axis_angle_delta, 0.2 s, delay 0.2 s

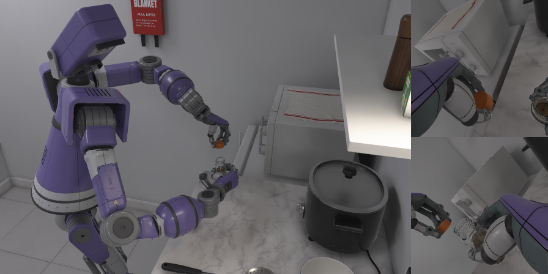R 426 -227 128, 24 96 -16, 97 -23 6, 34, tips 13 21 124, 23 70 126, 7 71 126, -10 43 56. L 469 -140 184, 2 -3 -100, -100 -4 -2, 30, tips 15 -23 124, 22 -69 126, 4 -68 125, -13 -59 120. Camera -161 -1178 865, 42 77 -47, 88 -48 -1

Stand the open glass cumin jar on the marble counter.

right position: -0.7 -4.2 -4.7; rotation: 0.13 -0.13 -0.98 5.7; gripper: 2.0; thumb: 0.4 3.0 -0.9; index: -0.2 -1.7 -0.5; middle: -0.1 -1.6 -0.6; ring: 0.0 0.0 0.0
left position: 0.5 -2.1 -10.7; rotation: -0.02 0.00 -1.00 18.8; gripper: 1.5; thumb: 0.2 -2.8 -0.9; index: -0.2 1.9 -0.6; middle: 0.1 0.9 -0.3; ring: 0.0 0.0 0.0
